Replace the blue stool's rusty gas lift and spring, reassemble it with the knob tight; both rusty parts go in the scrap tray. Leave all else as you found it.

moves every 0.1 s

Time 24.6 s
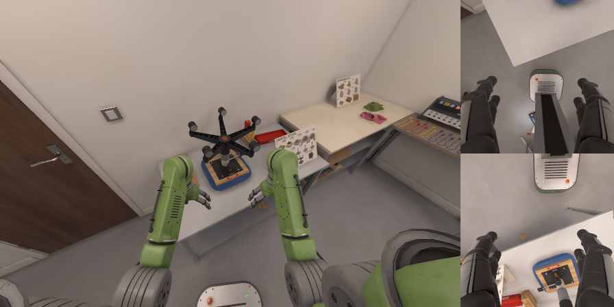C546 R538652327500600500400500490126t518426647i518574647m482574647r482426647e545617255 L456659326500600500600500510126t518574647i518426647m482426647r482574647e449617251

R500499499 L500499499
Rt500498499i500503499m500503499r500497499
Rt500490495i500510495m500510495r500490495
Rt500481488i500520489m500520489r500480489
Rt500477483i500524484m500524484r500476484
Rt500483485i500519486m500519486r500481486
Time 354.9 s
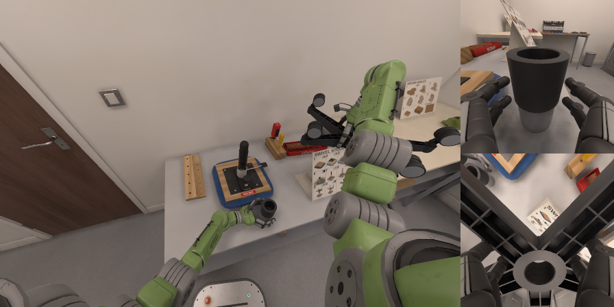C546 R620607376500600500543500590117t517436645i518570644m482545646r482460646e583565311 L546696334594521527528500404089t519553646i518447646m482447646r482553646e458642257

Ri495423492m497428458r497568462 Lt500492500i500505500m500505500r500495500
Ri495423492m497428458r497568462 Lt500491500i500506500m500506500r500494500
Ri495423491m497428458r497568461 Lt500494500i500506500m500506500r500494500
Ri495423491m497428458r497568461 Lt500499500i500506500m500506500r500494500
Ri495423492m497428458r497568462 Lt500501500i500506500m500506500r500494500
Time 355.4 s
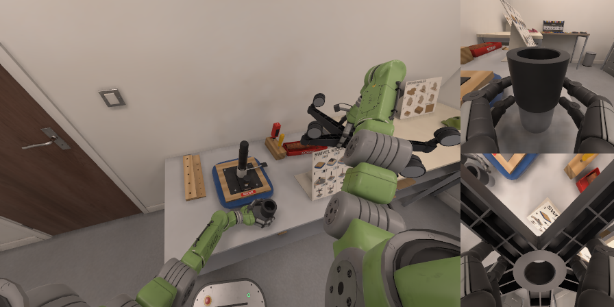C546 R620607376500600500543500590117t517436645i518570644m482545646r482460646e583565311 L545696334594521527528500404075t519545647i518454646m482454646r482546646e458642257

Ri495424492m497428458r497568462 Li500506500m500506500r500495500
Ri495423492m497428458r497568462 Lt500498500i500505500m500505500r500495500
Ri495423491m497428458r497568461 Lt500496500i500505500m500505500r500495500
Ri495423491m497428458r497568461 Lt500495500i500505500m500505500r500495500
Ri495424492m497428458r497568462 Lt499500500i500500501m500505500r500495500
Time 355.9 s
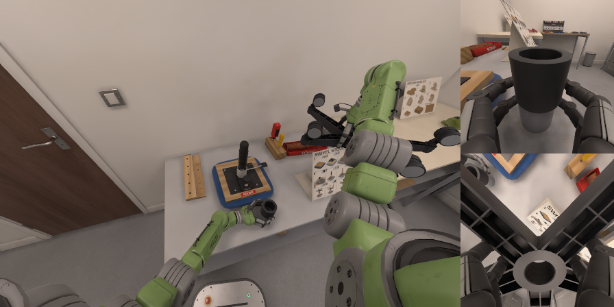C546 R620607376500600500543500590117t517436645i518570644m482545646r482460646e583565311 L545696334594521527528500404068t519544647i518460646m482460646r482539646e458642257

Ri495424492m497428458r497568462 Lt500498500i500503500m500503500r500497500
Ri495424492m497428458r497568462 Lt500492499i500512499m500510499r500489499
Ri495424492m497428458r497568462 Lt500486498i500521496m500518497r500482497
Ri495424492m497428458r497568462 Lt500484498i500523496m500522496r500479496
Ri495424492m497428458r497568462 L499496499
Ri495424492m497428458r497568462 L498491499i500521496
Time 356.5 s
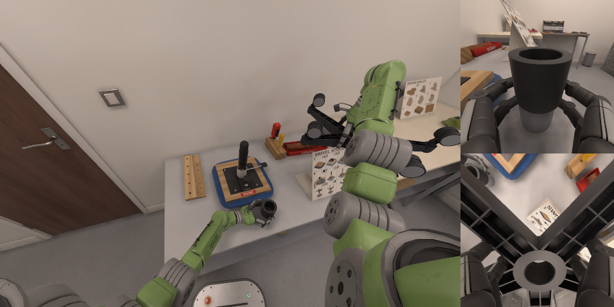C546 R620607376500600500543500590117t517436645i518570644m482545646r482460646e583565311 L546696334594521527528500404065t518542646i518462646m482462646r482538646e458642257

Ri495424492m497428458r497568462 L498483499
Ri495424492m497428458r497568462 L498474499
Ri495424492m497428458r497568462 L498463502500499500500
Ri495424492m497428458r497568462 L497452507500498500500
Ri495424492m497428458r497568462 L495444512500497499500
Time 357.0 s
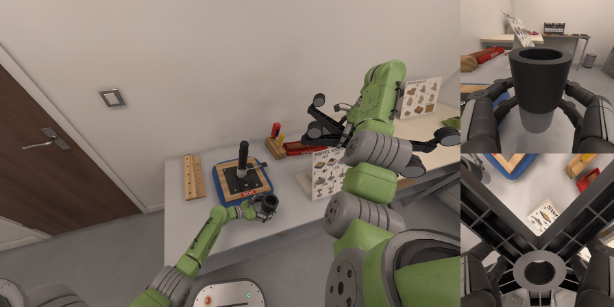C546 R620607376500600500543500590117t517436645i518570644m482545646r482460646e583565311 L545681335593521529529500404065t518542646i518462646m482462646r482538646e455640251

Ri495424492m497428458r497568462 L493442516500496499500
Ri495424492m497428458r497568462 L492442518500495500500
Ri495424492m497428458r497568462 L492443520501494500500
Ri495424492m497428458r497568462 L491444522501494499500
Ri495424492m497428458r497568462 L489445523500494499500
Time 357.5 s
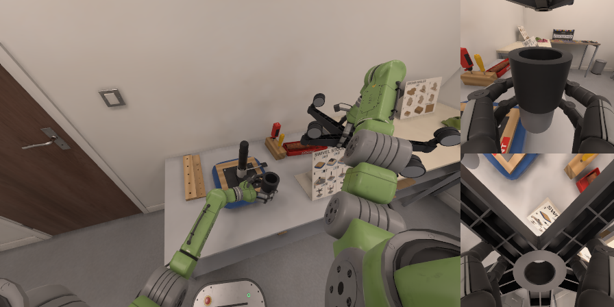C546 R620607376500600500543500590117t517436645i518570644m482545646r482460646e583565311 L541651346590521537538500408065t518542646i518462646m482462646r482538646e454634251

Ri495424492m497428458r497568462 L487445525500493499500
Ri495424492m497428458r497568462 L486446527501492500500
Ri495424492m497428458r497568462 L485448528501492500500
Ri495424492m497428458r497568462 L483450529500491500500
Ri495424492m497428458r497568462 L480453531500491500500
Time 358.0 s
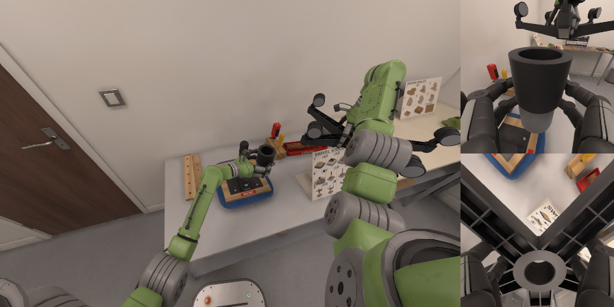C546 R620607376500600500543500590117t517436645i518570644m482545646r482460646e583565311 L534624362584521549551500414065t518542646i518462646m482462646r482538646e456626259

Ri495424492m497428458r497568462 L478454533501490500500
Ri495424492m497428458r497568462 L476458534501489500500
Ri495424492m497428458r497568462 L473463536500489499500
Ri495424492m497428458r497568462 L471473536500489499500
Ri495424492m497428458r497568462 L473486531500489500500
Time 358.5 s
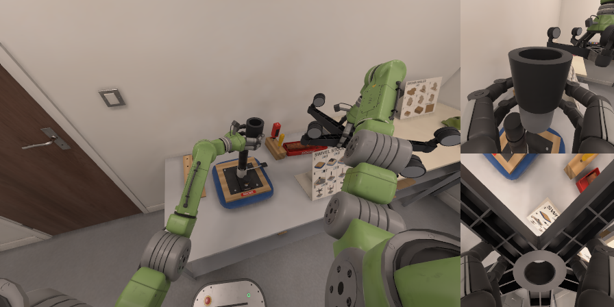C546 R620607376500600500543500590117t517436645i518570644m482545646r482460646e583565311 L522604382574520564565500424065t518542646i518462646m482462646r482538646e456617270

Ri495424492m497428458r497568462 L478498524501491500500
Ri495424492m497428458r497568462 L486508514501495500500
Ri495424492m497428458r497568462 L491511506500497500500
Ri495424492m497428458r497568462 L495507500
Ri495424492m497428458r497568462
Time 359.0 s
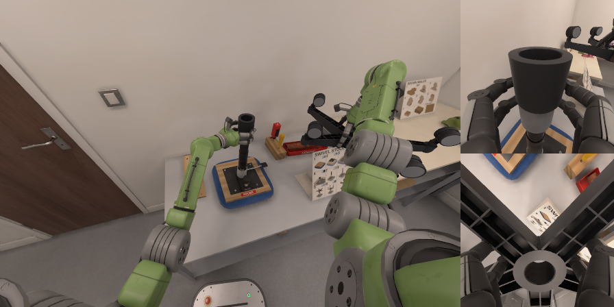C546 R620607376500600500543500590117t517436645i518570644m482545646r482460646e583565310 L515607390568520570572500431065t518542646i518462646m482462646r482538646e456616273

Ri495424492m497428458r497568462 L499499497
Ri495424492m497428458r497568462
Ri495424492m497428458r497568462
Ri495424492m497428458r497568462 L498499498
Ri495424492m497428458r497568462
Ri495424492m497428458r497568462 L497498497
Ri495424492m497428458r497568462
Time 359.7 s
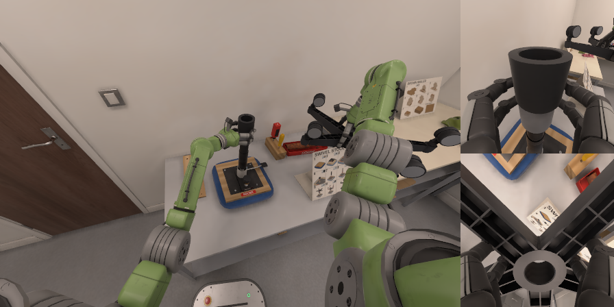C546 R620607376500600500543500590117t517436645i518570644m482545646r482460646e583565311 L515607390568520571572500431065t518542646i518462646m482462646r482538646e456616273

Ri495424492m497428458r497568462 L498498497
Ri495424492m497428458r497568462
Ri495424492m497428458r497568462
Ri495424492m497428458r497568462 L498503499
Ri495424492m497428458r497568462 L498510500
Ri495424492m497428458r497568462 L498515500
Ri495424492m497428458r497568462 L498518499
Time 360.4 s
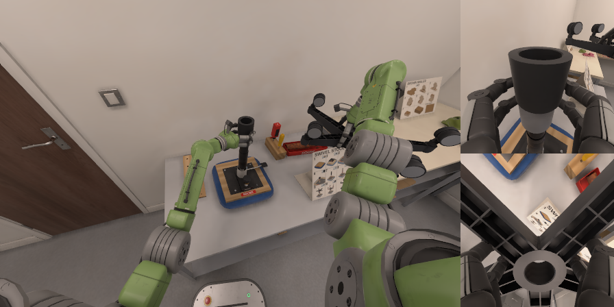C546 R620607376500600500543500590117t517436645i518570644m482545646r482460646e583565311 L515611391568521570572500431065t518542646i518462646m482462646r482538646e455618273

Ri495424492m497428458r497568462 L498519498
Ri495424492m497428458r497568462 L498520497
Ri495424492m497428458r497568462 L499519497
Ri495424492m497428458r497568462 L499519498
Ri495424492m497428458r497568462 L498518498
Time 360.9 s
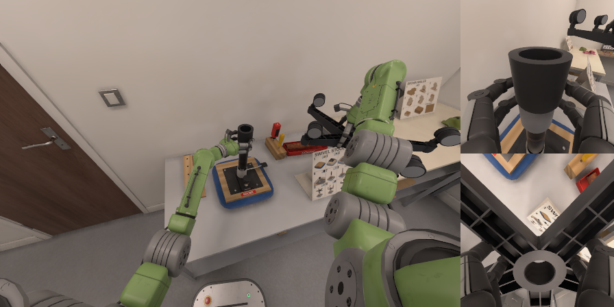C546 R620607376500600500543500590117t517436645i518570644m482545646r482460646e583565311 L515621391568520570572500431065t518542646i518462646m482462646r482538646e455622271

Ri495424492m497428458r497568462 L498516498
Ri495424492m497428458r497568462 L498510497
Ri495424492m497428458r497568462
Ri495424492m497428458r497568462
Ri495424492m497428458r497568462
Ri495424492m497428458r497568462
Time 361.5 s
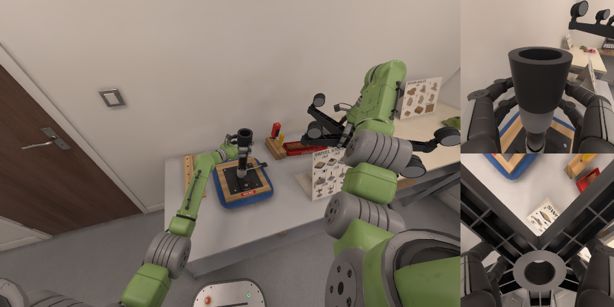C546 R620607376500600500543500590117t517436645i518570644m482545646r482460646e583565311 L515628391568520570572500431065t518542646i518462646m482462646r482538646e455623271

Ri495424492m497428458r497568462 L498505498
Ri495424492m497428458r497568462 L498514498
Ri495424492m497428458r497568462 L498523498
Ri495424492m497428458r497568462 L498528498
Ri495424492m497428458r497568462 L498532498
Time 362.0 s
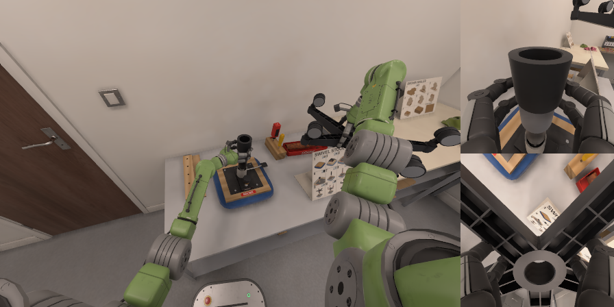C546 R620607376500600500543500590117t517436645i518570644m482545646r482460646e583565311 L515638391568520570572500431065t518542646i518462646m482462646r482538646e455626270

Ri495424492m497428458r497568462 L498533498
Ri495424492m497428458r497568462 L498533498
Ri495424492m497428458r497568462 L498535498
Ri495424492m497428458r497568462 L498529498t500486499i499522496m499519496r499478496
Ri495424492m497428458r497568462 L498521498
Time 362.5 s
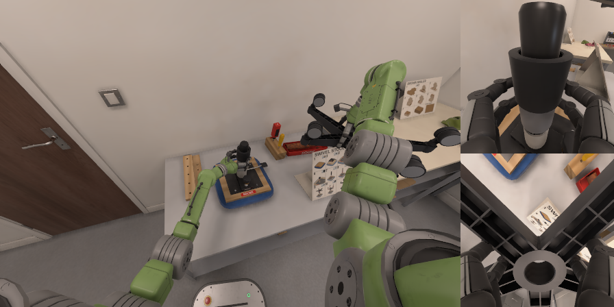C546 R620607376500600500543500590117t517436645i518570644m482545646r482460646e583565311 L515655391568521570572500431064t519542647i518462646m482463646r482538646e455631271

Ri495424492m497428458r497568462 L499514497
Ri495424492m497428458r497568462 L499509498
Ri495424492m497428458r497568462 L498505498
Ri495424492m497428458r497568462 L498500498501500500500
Ri495424492m497428458r497568462
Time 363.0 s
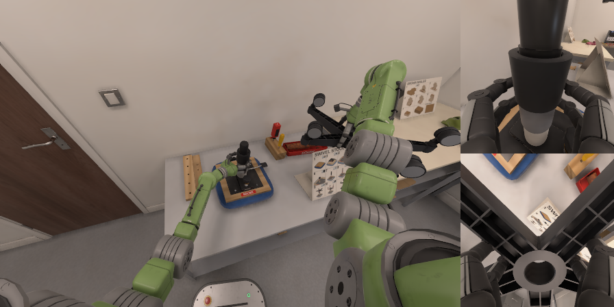C546 R620607376500600500543500590117t517436645i518570644m482545646r482460646e583565311 L515659391568520571572500431064t519542647i518461646m482463646r482538646e455633272

Ri495424492m497428458r497568462
Ri495424492m497428458r497568462 Lt500488498i499520496m499518497r499481497
Ri495424492m497428458r497568462 Lt500494499i500509499m500508499r500491499
Ri495424492m497428458r497568462 Lt500501500i500499500m500499500r500500501
Ri495424492m497428458r497568462 Lr500501500
Ri495424492m497428458r497568462 Lt500501500i500499500m500498500r500501500
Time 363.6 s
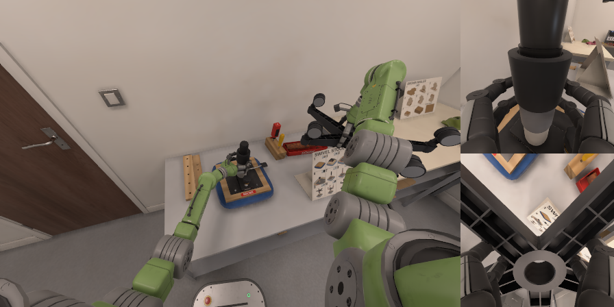C546 R620607376500600500543500590117t517436645i518570644m482545646r482460646e583565311 L515659391568520571572500431068t519544647i518459647m482461646r482540647e455633272

Ri495424492m497428458r497568462 L499499498t500502500i500498500m500498500r500501500
Ri495424492m497428458r497568462 Lt500504500i500496500m500496500r500503500
Ri495424492m497428458r497568462 Lt500507500i500491500m500490500r500509500
Ri495424492m497428458r497568462 Lt500505500
Ri495424492m497428458r497568462 Lt500502500i500495500
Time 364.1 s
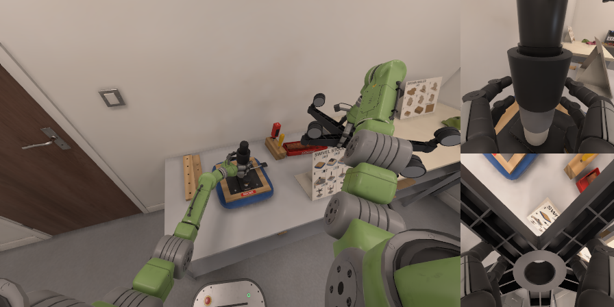C546 R620607376500600500543500590117t517436645i518570644m482545646r482460646e583565311 L515659391568520571572500431083t519550647i518451647m482452646r482548647e455633271

R497494497i495424492m497428458r497568462 Lr500502500
R491496499i495424492m497428458r497568462 L495497494
R482498501i495424492m497428458r497568462 L489496488
R468500504500499498500i495424492m497428458r497568462 L481495480
R457500507500498498500i495424492m497428458r497568462 L474493473
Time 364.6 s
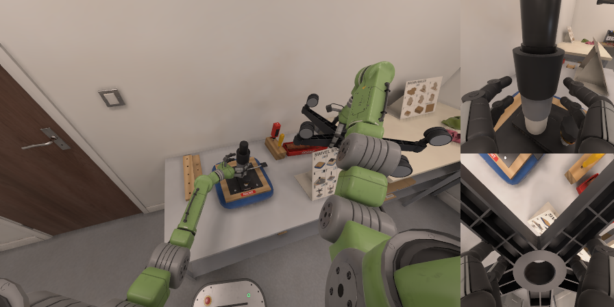C546 R611609378500600500542500591117t517436645i518570644m482545646r482460646e579568311 L509658385568521571572500431083t519550647i518451647m482451646r482549647e453634266

R448501509499495498500i495424492m497428458r497568462 L473493473
R444502509499493498500i495424492m497428458r497568462 L477493478
R442502509500491499500i495424492m497428458r497568462 L477496490500498500500
R442502508500490499500i495424492m497428458r497568462 L473498503500496500500
R443501508499490499500i495424492m497428458r497568462e472504503 L465499516500494500500
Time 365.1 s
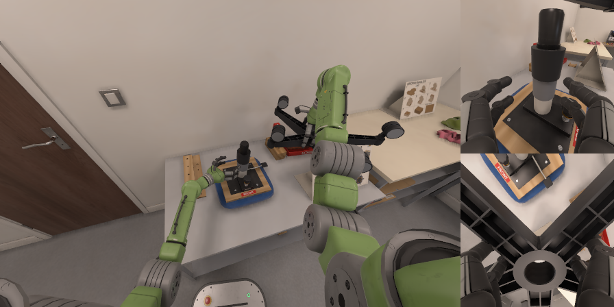C546 R583612385500600500528500596117t517436645i518570644m482545646r482460646e565574313 L496657381565521573575500434083t519550647i518451647m482451646r482549647e449636257

R442500507499490499500i495424492m497428458r497568462e472503504 L455498526501491500500e497498510
R441499505499489499500i495424492m497428458r497568462e472502504 L449498530500490500500e492493521
R440498504500488499500i495424492m497428458r497568462e471497503 L446495532500489500500
R441498502500488499500i495424492m497428458r497568462 L445492530500489500500
R441498501500488499500i495424492m497428458r497568462 L444492527500489500500
